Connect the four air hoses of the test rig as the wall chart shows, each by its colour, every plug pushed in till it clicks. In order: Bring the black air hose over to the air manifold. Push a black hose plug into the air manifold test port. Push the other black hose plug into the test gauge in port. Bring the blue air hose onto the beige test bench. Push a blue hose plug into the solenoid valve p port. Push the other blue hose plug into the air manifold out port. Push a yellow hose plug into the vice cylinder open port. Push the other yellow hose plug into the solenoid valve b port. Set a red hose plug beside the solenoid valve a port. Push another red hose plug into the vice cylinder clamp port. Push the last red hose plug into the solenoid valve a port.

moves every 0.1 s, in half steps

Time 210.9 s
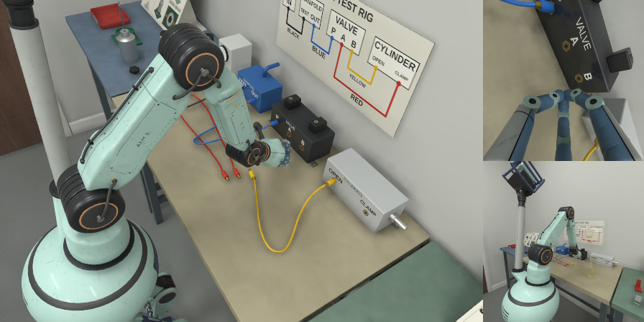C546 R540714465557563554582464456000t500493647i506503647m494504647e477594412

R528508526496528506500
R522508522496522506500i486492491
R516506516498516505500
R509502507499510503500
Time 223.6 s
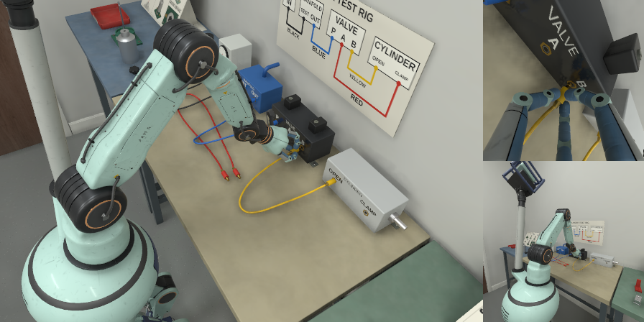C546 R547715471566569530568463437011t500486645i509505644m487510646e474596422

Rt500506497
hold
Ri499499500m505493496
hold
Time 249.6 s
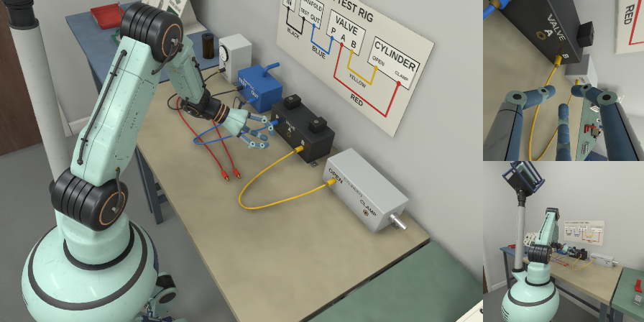C546 R523700468586548484523435427029t500477646i520511647m481511646e455594436

R467500503508534506500
R468502505508536506500
R468502505510536505500
R468504505510536503500
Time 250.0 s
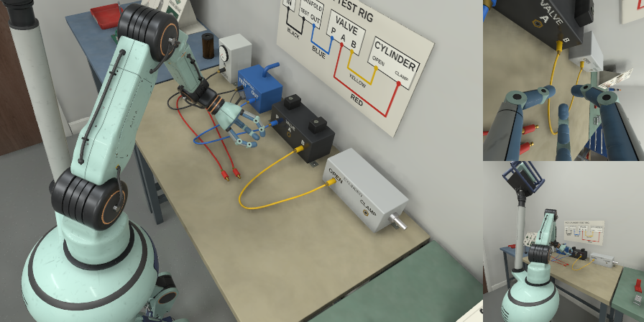C546 R515700468578553466504441419029t500477646i520511647m481511646e452597440

R469506502510534503500
R470508504509534501500
R470508504509536501500
R469512502509536501500
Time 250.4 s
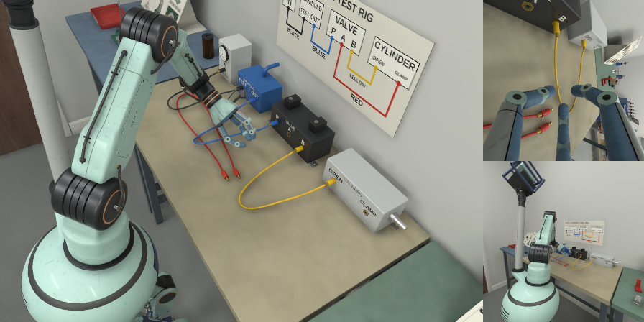C546 R508702469566557451483447417029t500477646i520511647m481511646e451601444

R469512502511534501500
R471514502511534501500
R472518504510534499500
R472522504510534499500
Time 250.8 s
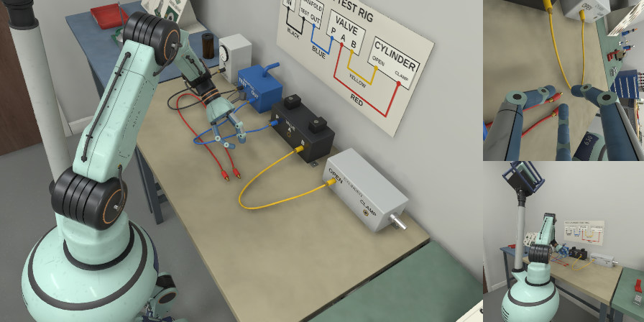C546 R501705469552561440461454420029t500477646i520511647m481511646e452605448

R472522504508534499500
R473526501508534499500
R475526502508530497500
R481524500508524497500
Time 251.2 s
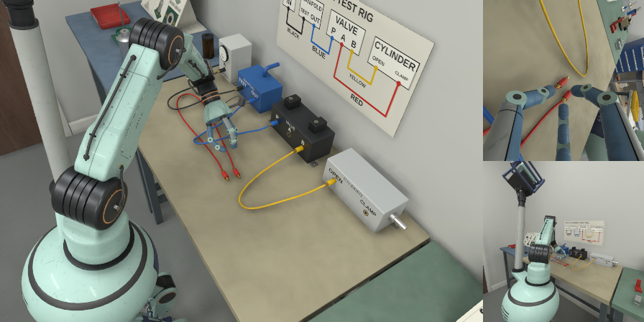C546 R494710469537564433442460429029t500477646i520511647m481511646e453610451

R485520501506518498500
R491514499502512499500
R496506501
R500502500
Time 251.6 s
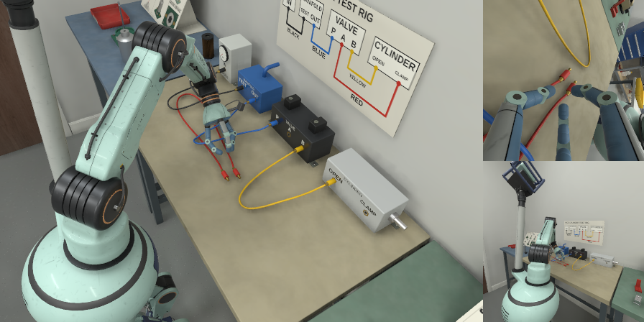C546 R492714469532565431435462434029t500477646i520511647m481511646e454612452

hold
R500500500
hold
hold
R508504487
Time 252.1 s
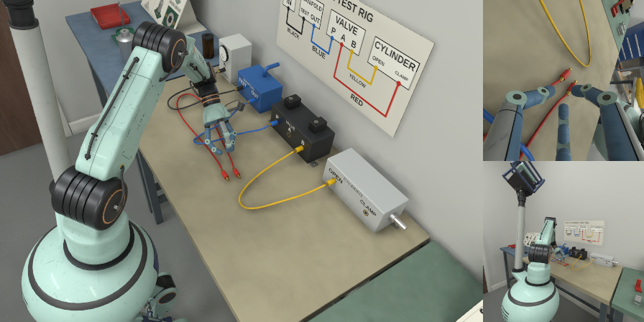C546 R492714469532565431435462434029t500477646i520511647m481511646e454612452

R519506474
R524508466502498499500
R525512462502494499500
R524516460500492500500
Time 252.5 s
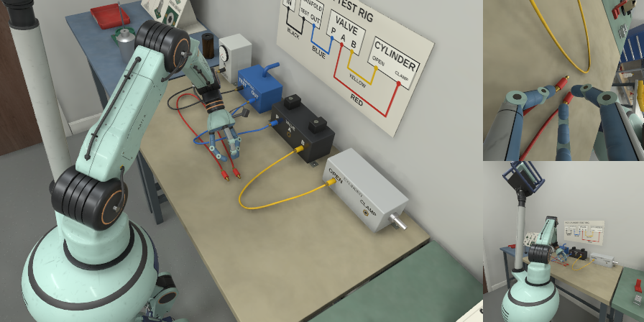C546 R496715463533566432436463433029t500477646i520511647m481511646e457610449

R522518465500492500500
R516520473
R509522484
R504522494
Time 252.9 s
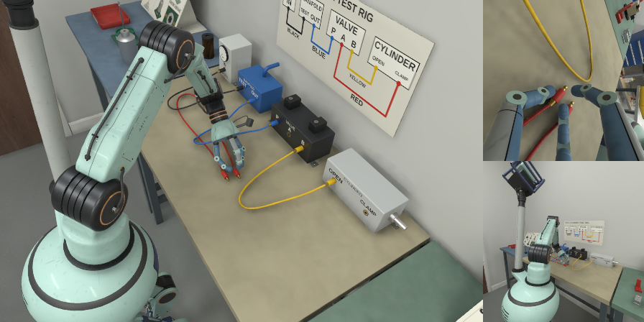C546 R500720456535566433439462431029t500477646i520511647m481511646e459610448

R504518499
R502516499
R503514501t500504500i497498500m503498500
R501514502t500502500i495497498m504498499
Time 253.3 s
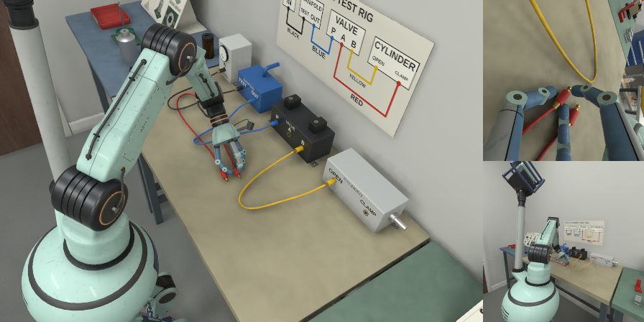C546 R501723456536565433438463431026t500480645i519511647m482512646e460612449

R500514500t500504499i491495496m507494497
R499512498t500505498i488493494m509492495
R499512498t500503499i491495496
Rm506494497
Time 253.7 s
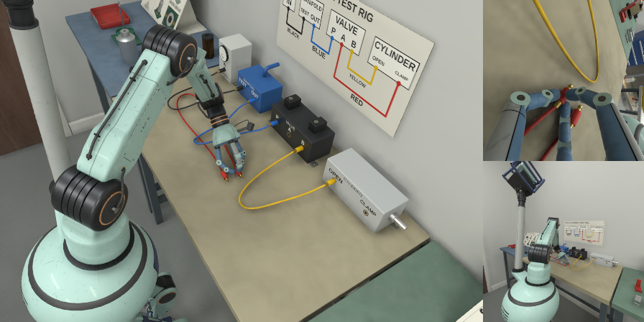C546 R501724456536565433438463430012t500486643i511506643m488510644e460613450

hold
hold
R499502496496500501500t500502500i494496497m507492496
R497498499494500500500t500503500i493496497
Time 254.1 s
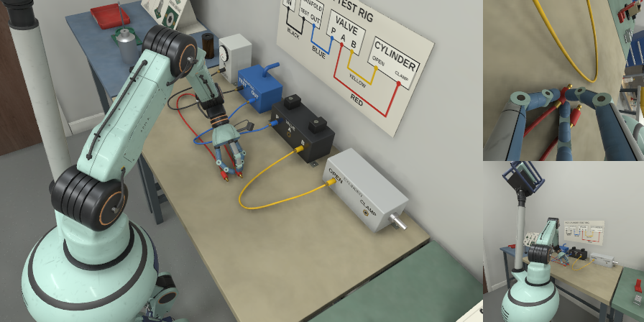C546 R501724456536564432438462431011t500485644i510505643m488509645e460613450

R498496501487500494500i494497497
R498498501480500490500t500505498i496499498
R497498503477500489500t500503498i502502501m502496498
R497498503476500487500t500504498i504502502
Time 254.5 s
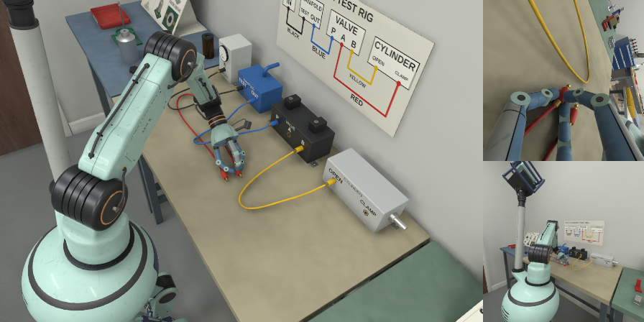C546 R501723457540551424435457437010t500483645i508504642m489509645e459619454

R499496503479500488500
R499494503482500491500t500503499i500500501m501496499
R498488501487500494500t500501500i500500501m502497499
R500486500492500496500
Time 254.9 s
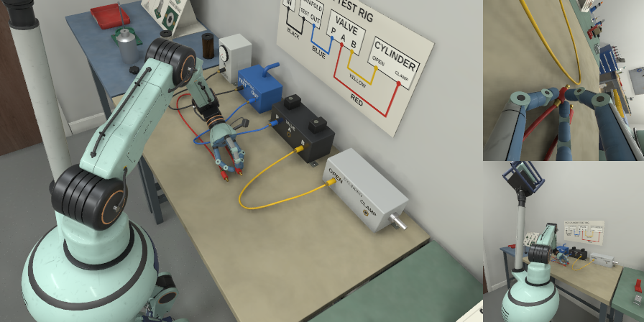C546 R501720457543540419433454442013t500483645i510505644m488509645e458626458

R500488500
R500494500
Rt500503499i499500500
hold
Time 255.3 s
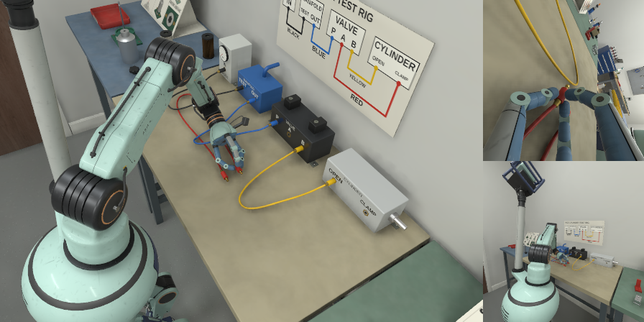C546 R501719457543539419432454442012t500483645i510505644m488509645e458625458

Rm502497499
hold
hold
R506494481500492500500
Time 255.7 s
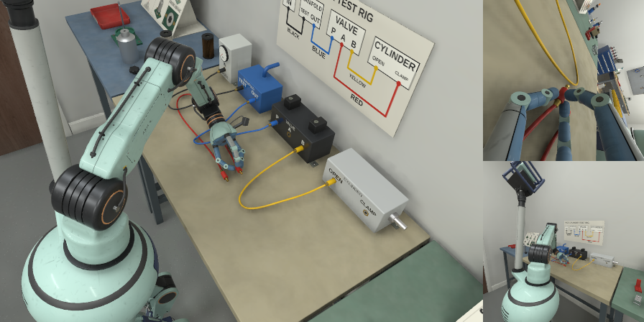C546 R501719456544539419433454442012t500483645i509505644m488509645e458625458

R517488462500486500500
R523484452500480500500m503496499
R528482452502474499500
R531482460501468497500
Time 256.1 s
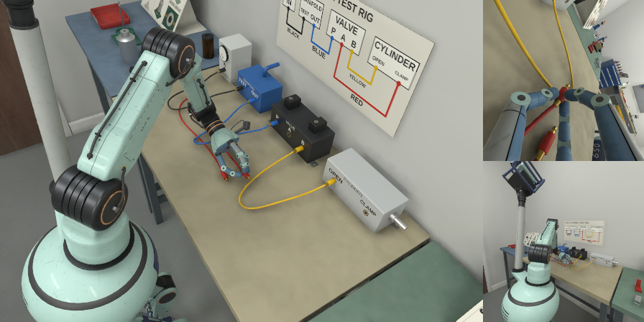C546 R507715447557539428444455431012t500483645i509505644m488509646e459616452

R533486472501466497500t500504499i499499499m504496497
R529490486503466497500t500505499i497498499m505495497
R527490497505464496500t500503499i499500500m503497498
R525492506505464496500
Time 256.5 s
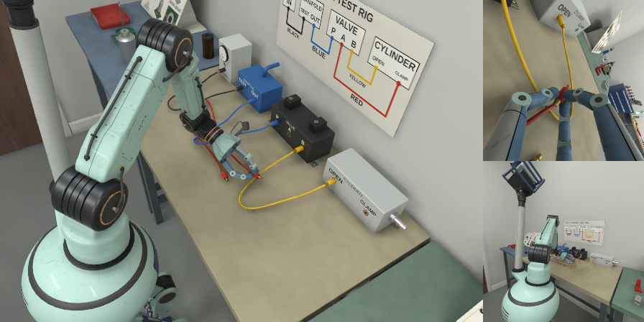C546 R513713445573539444461457418010t500483646i508504643m489509645e458608447

R524496513505466496500t500504498m503496498
R524496519507466495500t500504498i501500500m502496499
R522496522509464497500m503496499
R519498525509466497500t500505498i499499499m504495498
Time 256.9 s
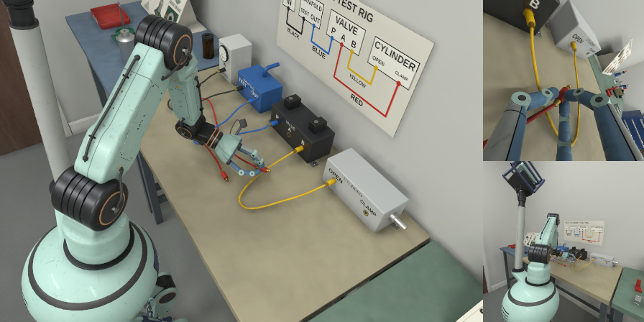C546 R519713450587540471486463408011t500483646i508505644m488509645e459604444

R519500530510466499500
R519500531510466499500t500506498i498499499m505495497
R520500533510464499500t500507497i497498498m506494496
R521500535513466500500t500508497i496498498m508493496
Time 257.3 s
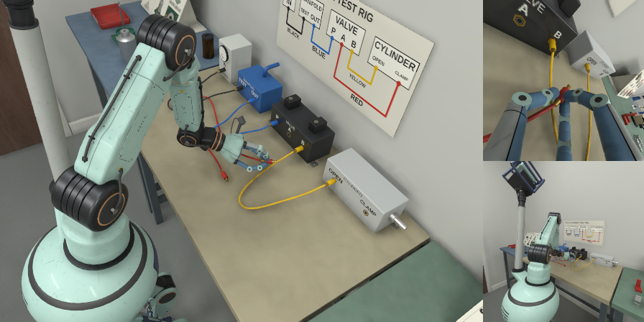C546 R523713458591541497510471405009t500484646i507504643m489509645e461603441

R519500536513466502500t500509496i495497498m509492495
R519502536513466502500t500510495i495497497m510491494
R519502536514466504500
R519502536515466506500
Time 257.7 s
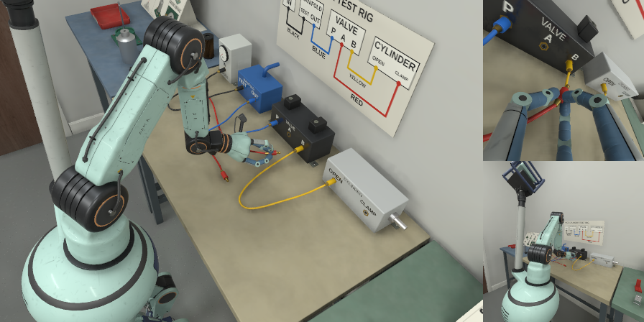C546 R527713467588542523534481408007t500484646i506503642m490509645e466602436

R521502535515466506500i496498498m509491494
R521504535513466508500
R521504535513468508500
R523502535514468510500m508490494
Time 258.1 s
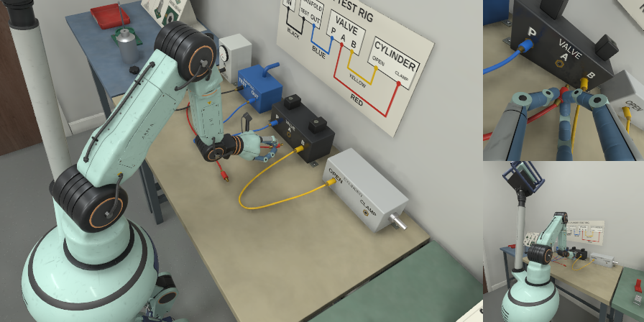C546 R531715475577543548555493417007t500484646i505503642m490509645e472602431

R524504534515468512500
R522504528513472512500
R521504523510474511500
R517504518508480510500i497498499m508489494
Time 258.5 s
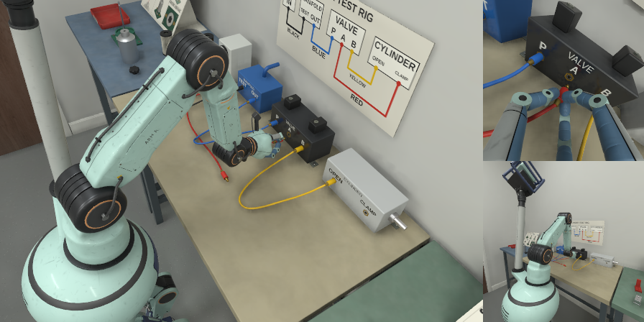C546 R535716482562544565571505430007t500484646i505503642m490509645e479603425

R513502512506486506500
R507500508503492503500t500508496i500499500m506490495
R505500502501496502500t500507497i502501501m504491496
hold
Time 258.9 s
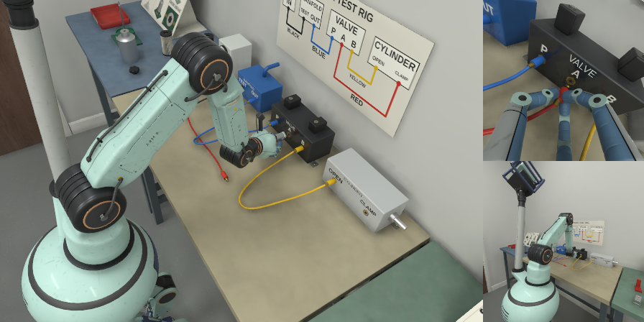C546 R536716483557545569574508433008t500484646i506503643m489508645e481604423

hold
hold
Rt500506497m502493497
Rt500505498m501494499
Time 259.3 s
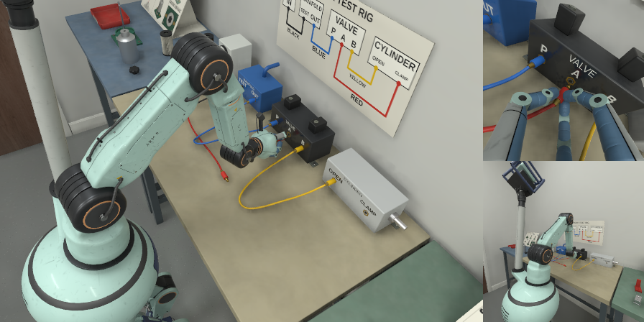C546 R536716483557545569574508434009t500483646i507504643m489508645e481604423

hold
Ri501501500m502495498
hold
Rm505495497
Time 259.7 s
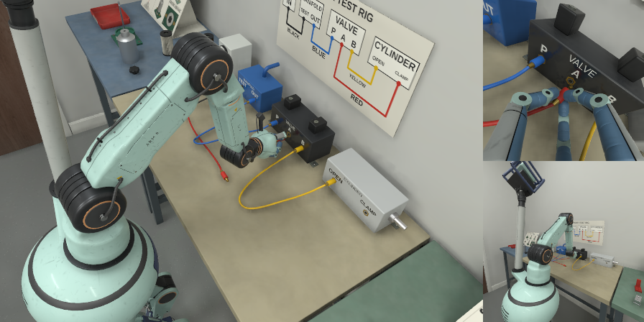C546 R536716483557545569574508434010t500484646i508504643m487508646e481604423

Rm504495497
hold
hold
Rm504495498
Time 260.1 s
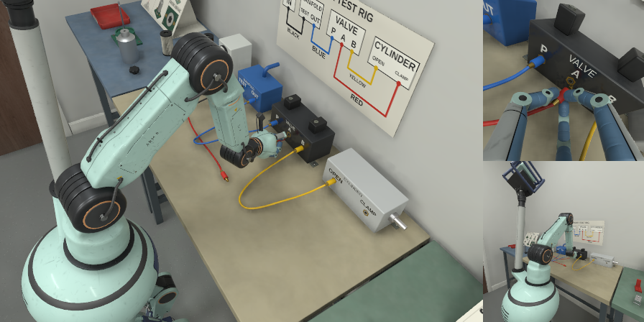C546 R536716483557545569574508434011t500484646i508505643m488508645e481604423

hold
hold
R503498503499494504500
R506496506499486509500
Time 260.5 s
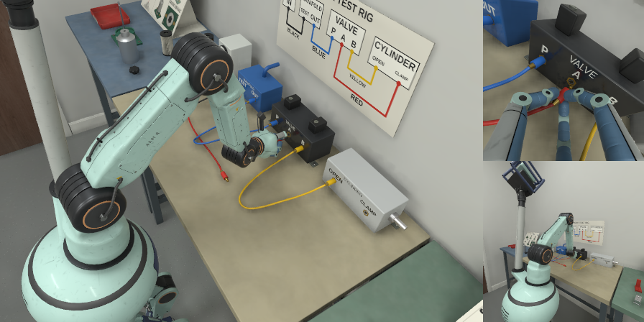C546 R536716484554546571576510436011t500484646i508505643m487508646e481604423

R508496506497484510500t500504498
R508498504495486510500t500505498i498499500m506494497
R508496504495484510500t500504498i499500500m504495497
R508496504494486508500
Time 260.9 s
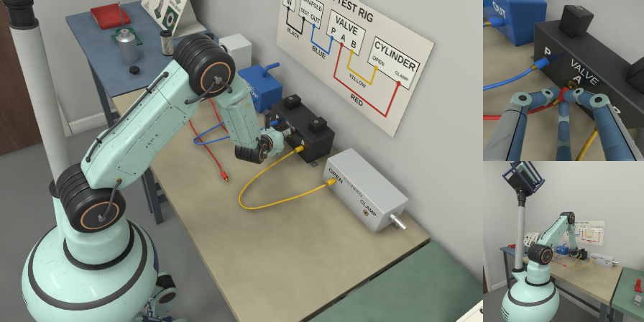C546 R537715485542552575582513445010t500483646i507505644m488508646e483603419

R504498501498492505500t500505498m505495497
R502498499499496503500t500507497i499499499m506494496
Rt500505498i500499500m505496498
Rm503498499
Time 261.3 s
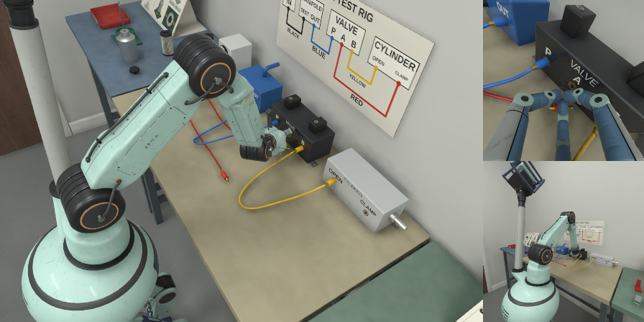C546 R538715485539554575583514447003t500489644i507504643m492504643e483602418

Rt500501500i498499500m502500500
Rt500499503i501501503m499502503
Rt500500503m499501503
Rt500501502i500500502m500500502
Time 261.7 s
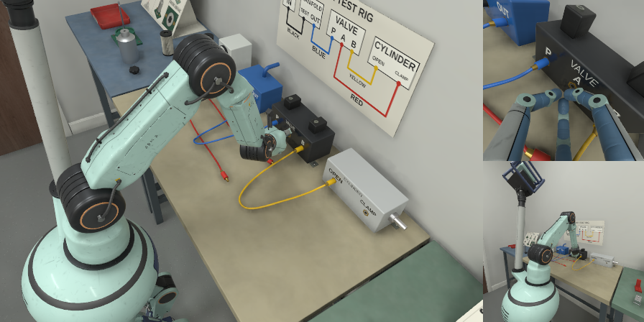C546 R538715485539554575583514447005t500488646i508505646m491505646e483602418

Rt500504500i497498501m503498501
Rt500505500i496498500m504498500
Rt500505500i496498500m504498500
Rt500502499i498499499m502499499
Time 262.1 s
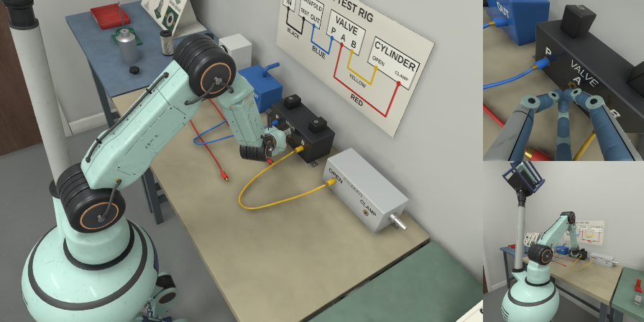C546 R538715485539554575583514447000t500492647i507504648m493504648e483602418

Rt500506497i492495496m508496496
R497500499t500505497i493496496m507496496
R492496494t500501499i498499498m502499498
R482484491499506498500t500491500i508504499m493504499
R471470489496514495500t500485500i513508500m487508500
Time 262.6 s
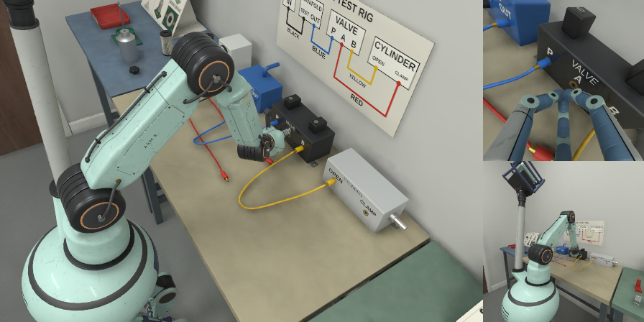C546 R536713484540554574582514445001t500491647i507504647m493504646e481600417

R464464489494522494500i512507500
R464462489491528493500
R467466490489532491500m496502500
R470472492487534494500
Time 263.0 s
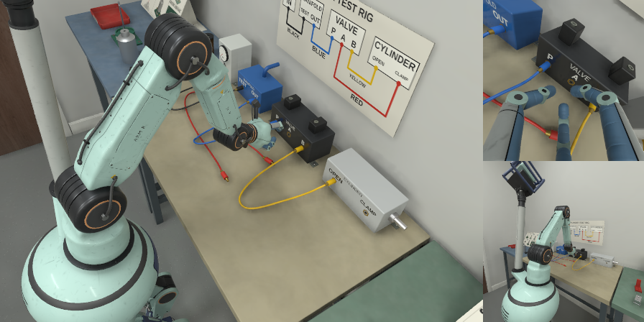C546 R529706481557555561571505430028t500477647i519511647m481511647e469591418

R473478495487534494500
R478484497488532496500
R480488498486532496500
R481492500486534496500
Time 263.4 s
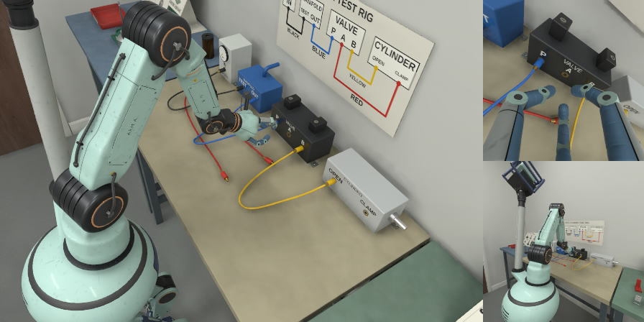C546 R525702479571558540552495415029t500477647i519511647m480511647e460587422

R481496500485534499500
R485498501485532501500
R487500500485534501500
R487506500485534501500
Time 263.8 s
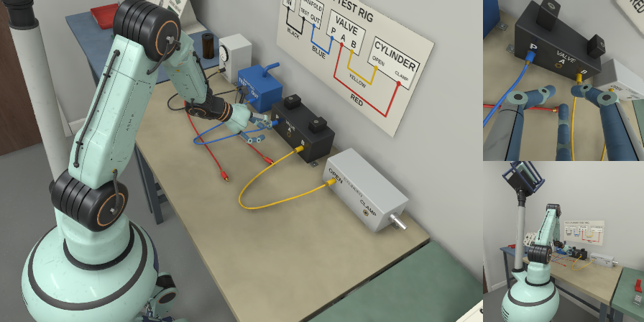C546 R521701479579560515529485406029t500477647i519511647m480511647e455588428

R486508503486532503500
R488510502487532505500
R490514501487534505500
R491518503487534506500
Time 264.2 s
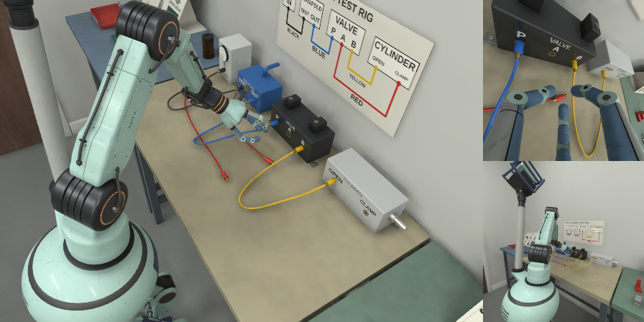C546 R519703478578562489506476403029t500477647i519511647m480511647e453594436

R491522503487532506500
R492526501488532508500
R490530501490530508500
R492530501492526507500
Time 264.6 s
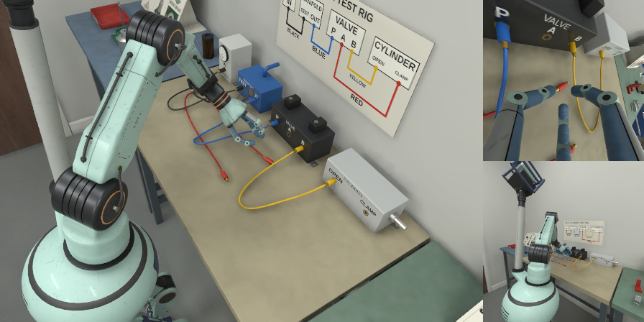C546 R516709478569564466485467407029t500477647i519511647m480511647e455603444

R492530501492522507500
R494526500494518506500
R496518499497512503500
R497510499
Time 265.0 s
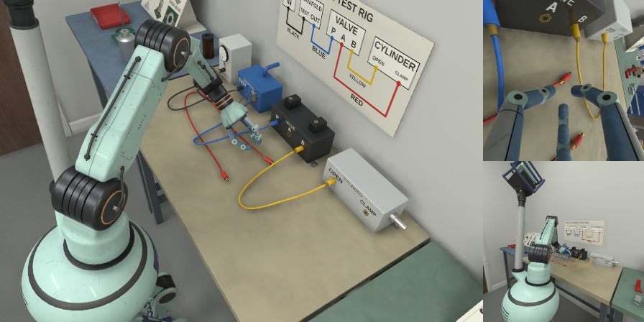C546 R515714478561565455474462411029t500477647i519511647m480511647e457610449

hold
hold
hold
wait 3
R519504487501502502500
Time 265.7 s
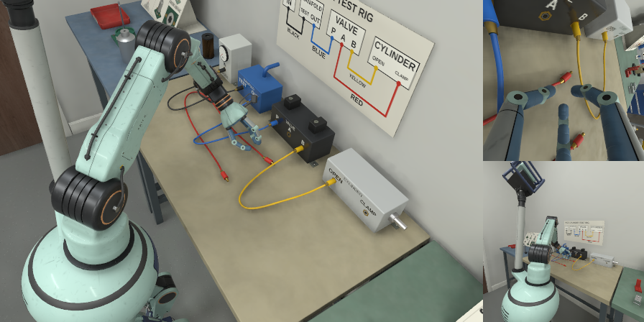C546 R515715477560565454474462411029t500477647i519511647m480511647e457610449

R536508475
R546512467500504500500
R546518467499506498500
R538524474500506500500
